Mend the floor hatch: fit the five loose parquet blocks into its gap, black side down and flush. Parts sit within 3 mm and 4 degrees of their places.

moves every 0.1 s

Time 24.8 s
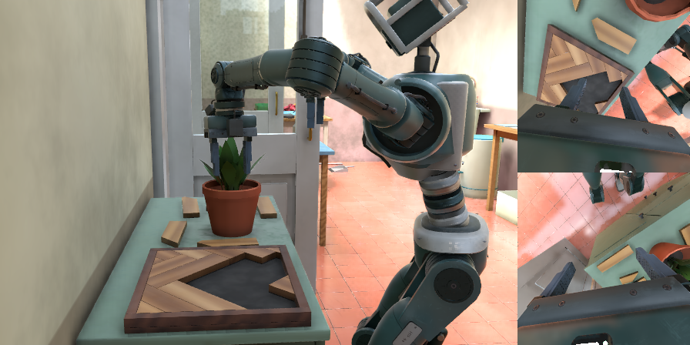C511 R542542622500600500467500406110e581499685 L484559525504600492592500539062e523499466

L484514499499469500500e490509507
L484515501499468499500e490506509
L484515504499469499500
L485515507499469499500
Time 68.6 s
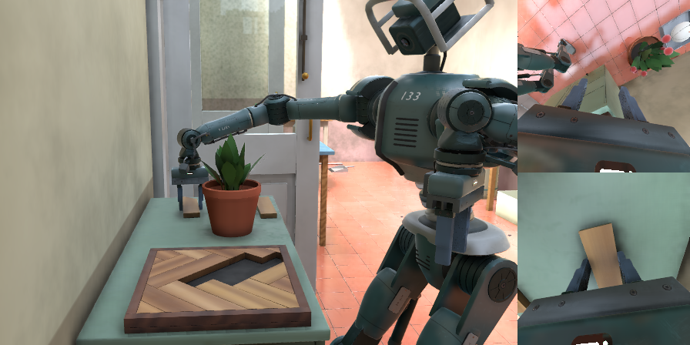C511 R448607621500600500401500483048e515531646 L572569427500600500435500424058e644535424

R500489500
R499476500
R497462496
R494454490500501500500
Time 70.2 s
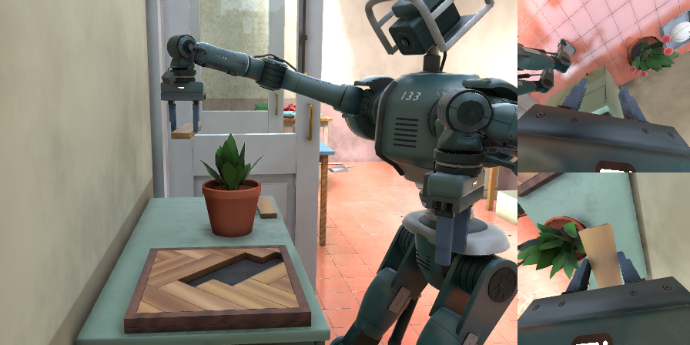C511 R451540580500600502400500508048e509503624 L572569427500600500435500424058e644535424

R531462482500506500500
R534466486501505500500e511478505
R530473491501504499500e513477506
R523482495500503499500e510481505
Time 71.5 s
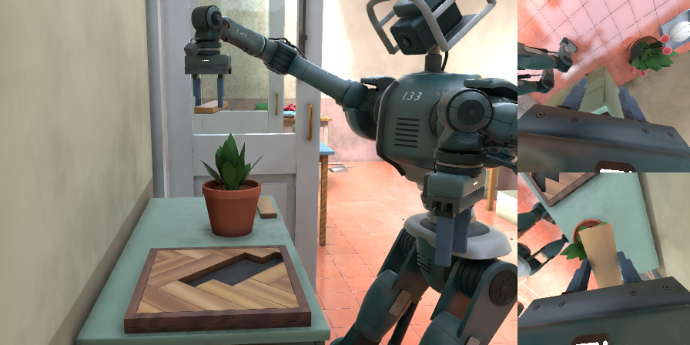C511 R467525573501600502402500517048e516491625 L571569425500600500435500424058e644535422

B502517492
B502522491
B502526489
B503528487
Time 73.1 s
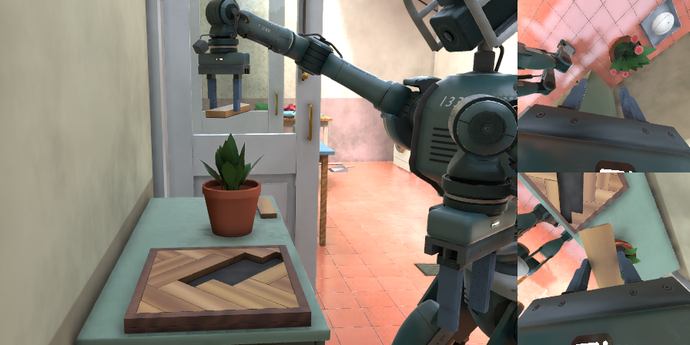C511 R480525542501600502406500534048e536491586 L557569378500600500423500437058e628535364

B502521490
B501517492
B501513494
B501509496
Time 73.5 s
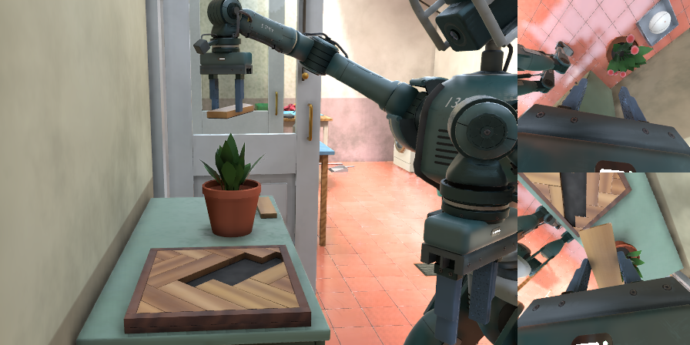C511 R481525538501600502407500536048e538491580 L554569373500600500421500438058e625535356

B501505498
hold
hold
hold
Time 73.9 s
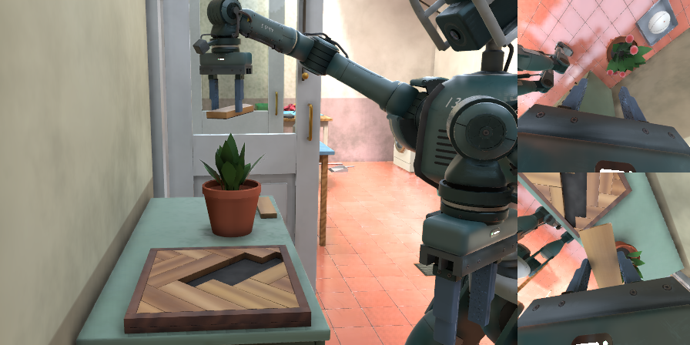C511 R481525537501600502407500536048e539491579 L554569372500600500421500438058e624535354

hold
R501501499
R505508495500501500500
R509516489500502500500
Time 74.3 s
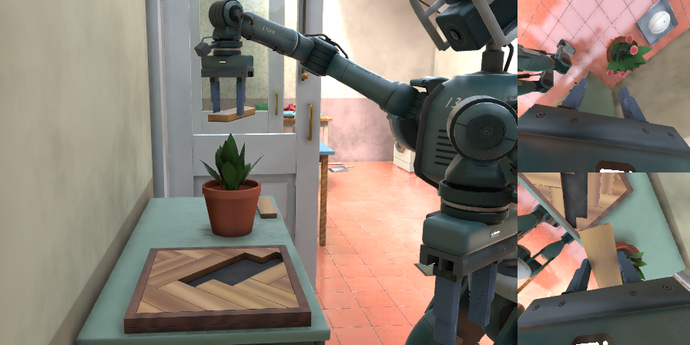C511 R482526536501600502407500537048e539491579 L554569372500600500421500438058e624535354

R515527482501504500500
R519535476501505500500
R521538474500506500500
R520539473500506499500
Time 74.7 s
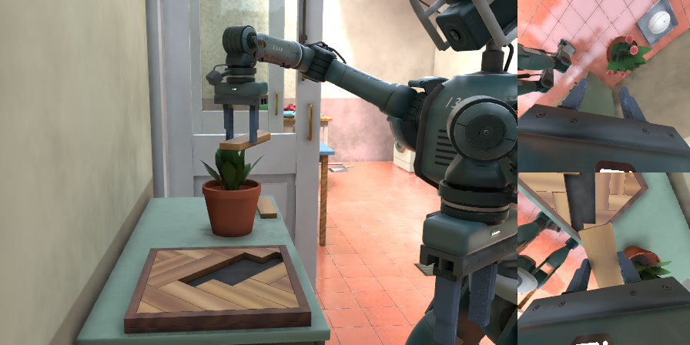C511 R491543525501600503410500544048e538495582 L554569372500600500421500438058e624535354

R518540472500506499500
R514541471500505500500e490508489
R510541470501505500500e488507483
R506541469501506500500
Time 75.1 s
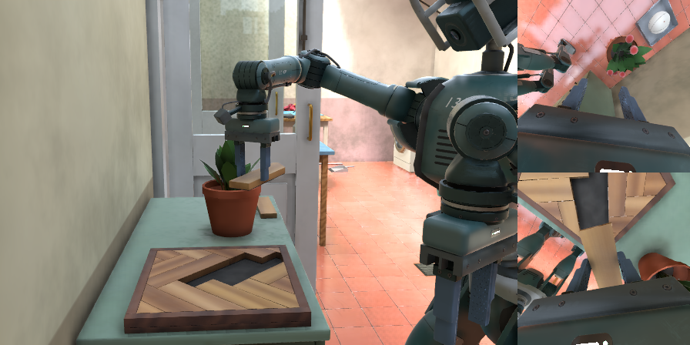C511 R496561512502600503414500552048e533499577 L554569372500600500421500438058e624535354

R500540468500506500500
R496540468500506499500
R492540467500506499500
R489539467500505500500
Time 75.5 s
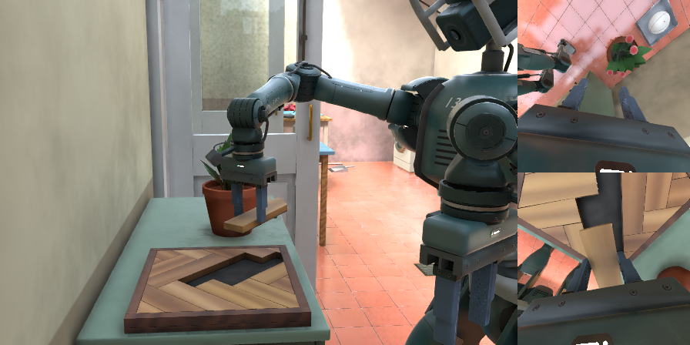C511 R494580497503600504419500559048e526507564 L554569372500600500421500438058e624535354

R489538468500505501500
R489537470500505501500
R492531478500504500500
R495522488500502500500
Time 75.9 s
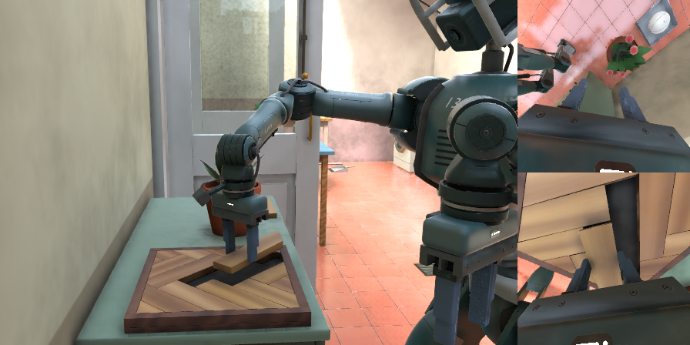C511 R491595486503600504424500564048e522517549 L554569372500600500421500438058e624535354

R497511495
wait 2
R500499500
hold
R501501502
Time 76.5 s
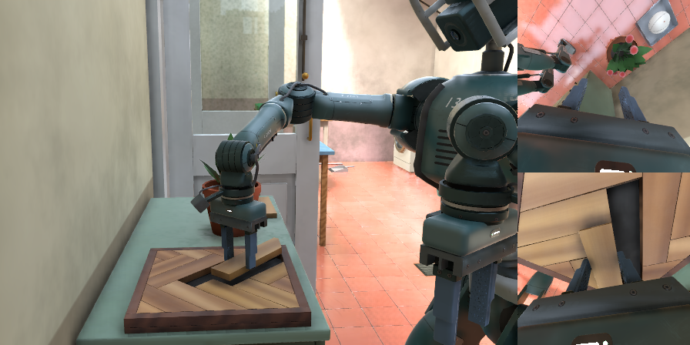C511 R490597485503600503424500565048e521519547 L554569372500600500421500438058e624535354

R502503503501501500500
R502504504
R502503503
R501504503
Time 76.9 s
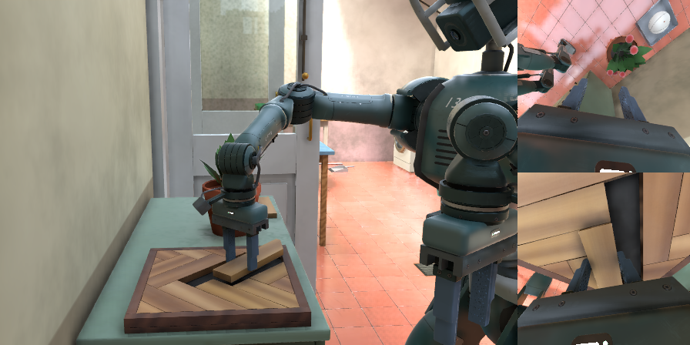C511 R491598487503600504424499565048e521519548 L554569372500600500421500438058e624535354

R500505502
R500504500
R500503499499500501500
R500503499
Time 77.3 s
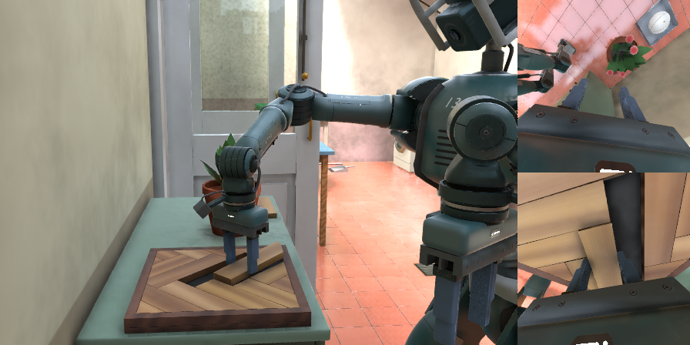C511 R491600487502600503424499565048e521520549 L554569372500600500421500438058e624535354

R500502500499500501500
R500502500499500501500
R500501500498500501500
R500501500
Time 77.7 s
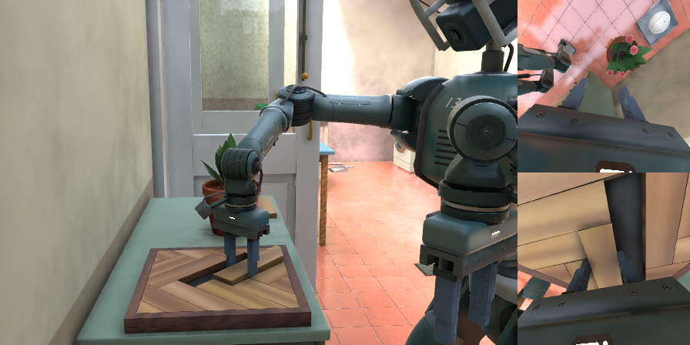C511 R491601487501600502424499565048e521521550 L554569372500600500421500438058e624535354

R500501500499500501500
R500502500
R500502500499500501500
hold
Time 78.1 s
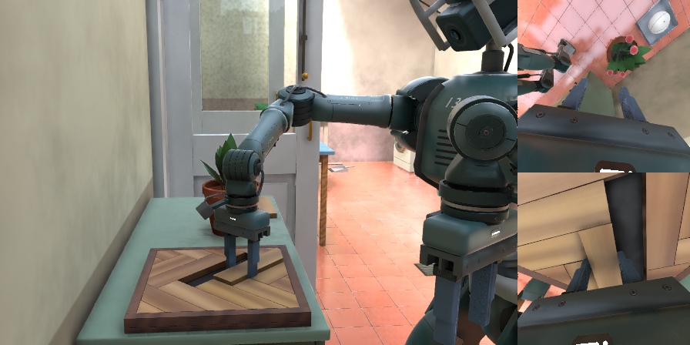C511 R491602487499600500424499565048e521521551 L554569372500600500421500438058e624535354

hold
R500500500500500500510
hold
hold
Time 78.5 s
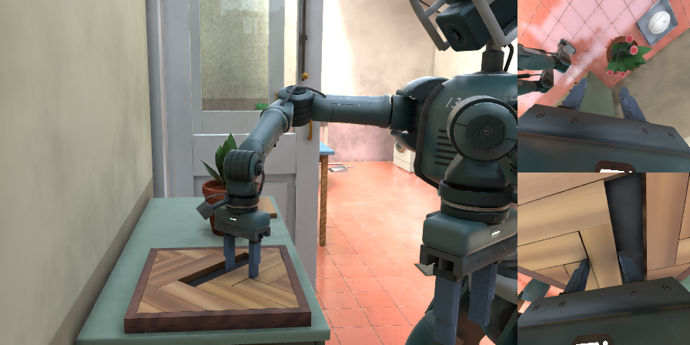C511 R491602487499600499424500565058e521521551 L554569372500600500421500438058e624535354

hold
R500500500500500500503
R501493500
R502482501
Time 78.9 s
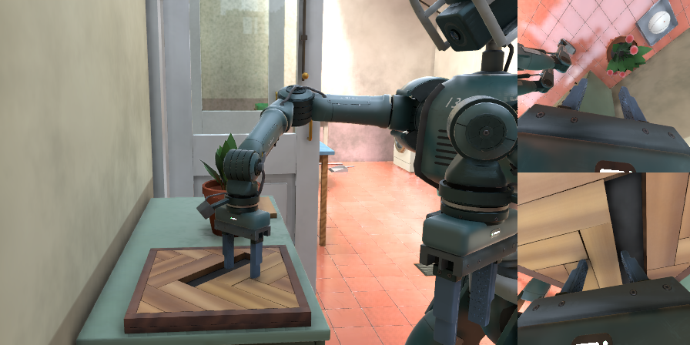C511 R491601487499600499424500565061e521520552 L554569372500600500421500438058e624535354

R513479508501505500500e503481510
R530485517501512500500
R541493525500516500500
R545498528500517500500
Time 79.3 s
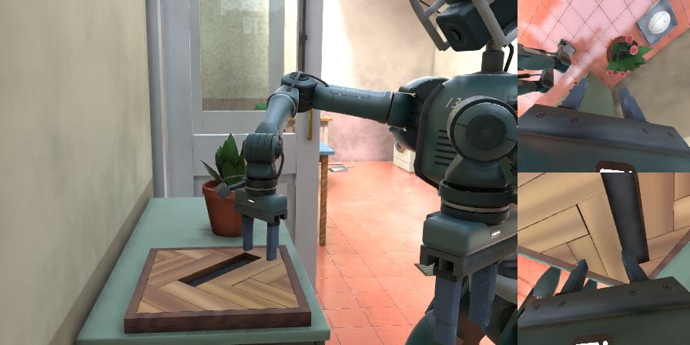C511 R502594493498600500435499576061e524513561 L554569372500600500421500438058e624535354

R546501529500518499500
R545502530500519499500
R542502534500519500500
R538502536500519500500e518494535
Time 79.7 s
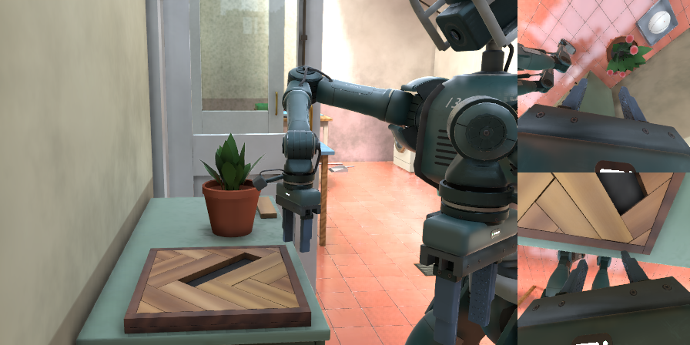C511 R522594507498600500459500591061e530510576 L554569372500600500421500438058e624535354

R533502539500519499500e521496535
R529502541501518499500
R524502545501518499500
R520502547500519500500e541515549
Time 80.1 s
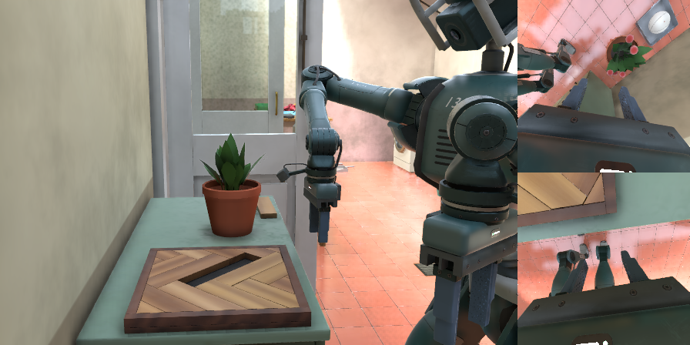C511 R534595523499600500482500598061e541510594 L554569372500600500421500438058e624535354

R516502549500519500500e552525553
R512502552500518499500e563530550
R508502554501518499500e568529541
R506502555501518500500
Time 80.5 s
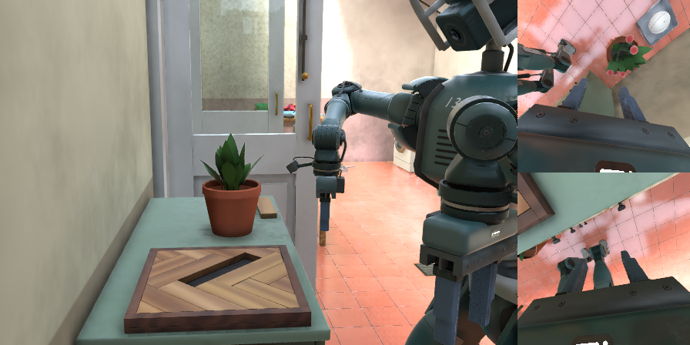C511 R541596548500600500515500599061e568522615 L554569372500600500421500438058e624535354

R505502555500518500500
R504501555500518500500
R504501555501518500500
R504502555501518499500
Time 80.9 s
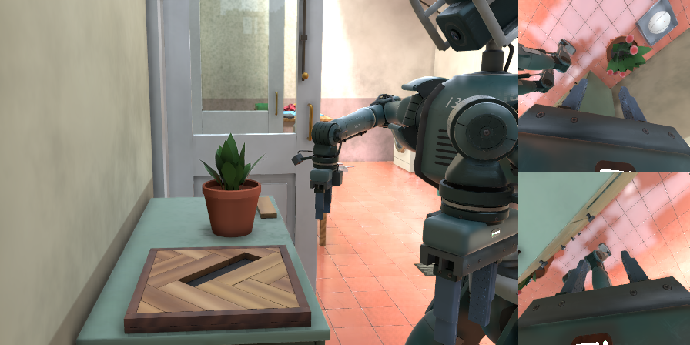C511 R543596572499600500542501591061e599531621 L554569372500600500421500438058e624535354

R501502555500518499500
R497501554500518500500e530510495
R492501552501518500500e518508497
R488501549500518500500e505502499
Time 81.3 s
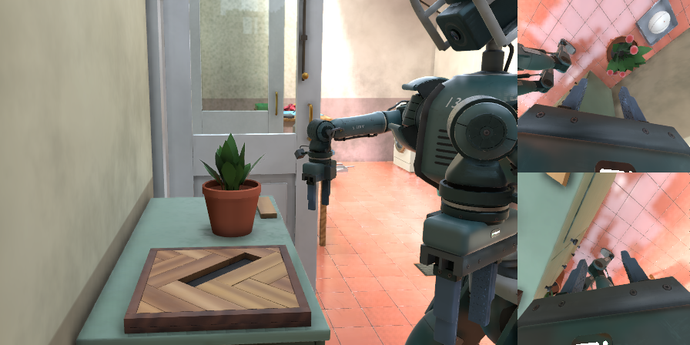C511 R543597593500600500563500578061e613535620 L554569372500600500421500438058e624535354

R483501547500519500500e494499501
R478501545501519500500e487497503
R473501543501518500500e477495504
R468501541500518500500
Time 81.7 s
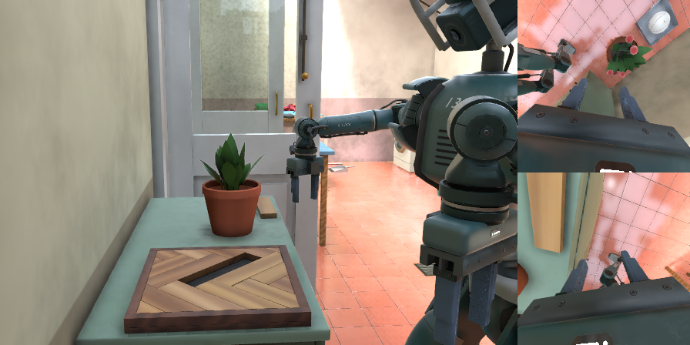C511 R533598616501600500584500554061e608534621 L554569372500600500421500438058e624535354

R464500539500518501500
R461500537500518501500
R459501535500518500500
R457501533500518500500
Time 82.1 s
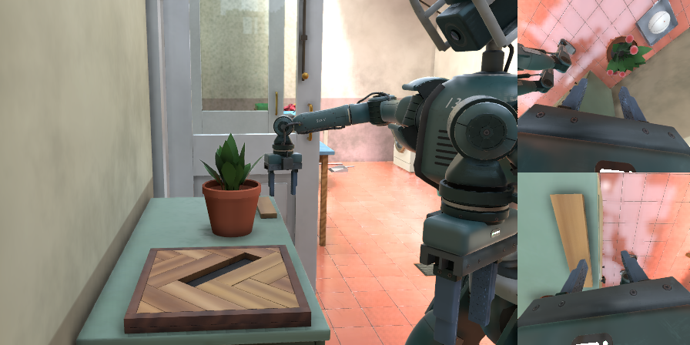C511 R517598634500600499596500528061e589528621 L554569372500600500421500438058e624535354

R462501528501515500500
R471501521501511500500
R483500512500507501500
R493500505
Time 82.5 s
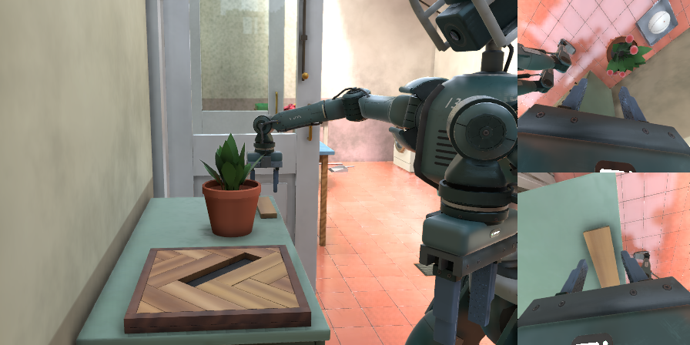C511 R505598643500600499599500511061e572525617 L554569372500600500421500438058e624535354

hold
R500500500501500500500
hold
hold
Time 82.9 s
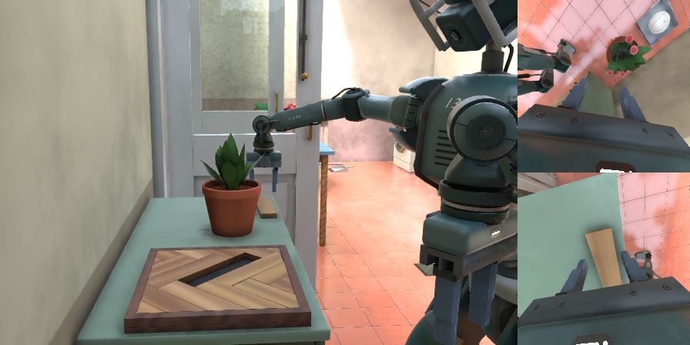C511 R504598644500600500599500510061e572525617 L554569372500600500421500438058e624535354

R500504497
R500509494
R501512494500499500500e498499498
R500514495
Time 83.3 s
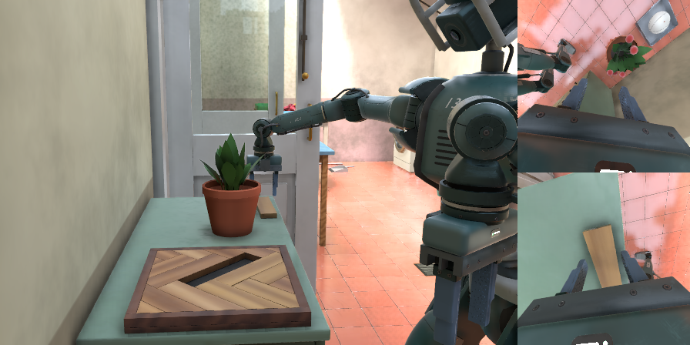C511 R504602642500600500599500511061e572525617 L554569372500600500421500438058e624535354

R500513496
R501513498
R500509500
hold
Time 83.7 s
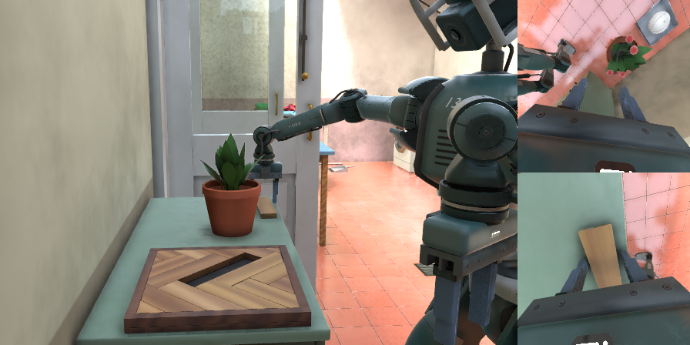C511 R505607641500600500599500511061e571525617 L554569372500600500421500438058e624535354

hold
R500500500500500500460
R500500500500500500460
R500500500500500500460
